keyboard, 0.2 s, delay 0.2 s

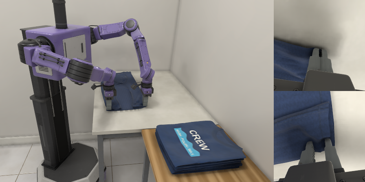R -141 621 1043, 0 100 0, 22 0 -98, 24. L 87 621 1100, 0 100 -1, 22 -1 -98, 4. Base. Camera 638, 2 44 90, 100 -6 0

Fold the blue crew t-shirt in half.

R> s3 z13 L> x4
